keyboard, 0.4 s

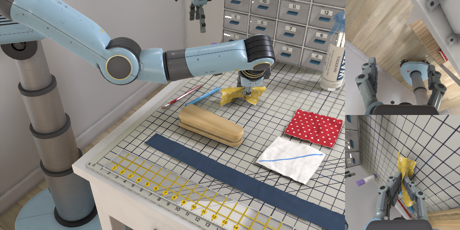R 183 608 894, 1 82 57, -1 57 -82, 2. L 78 634 1390, 0 100 0, 20 0 -98, 104. Camera 665, -3 61 79, 100 4 0

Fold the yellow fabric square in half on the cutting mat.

R> a1 f15 s27 x2
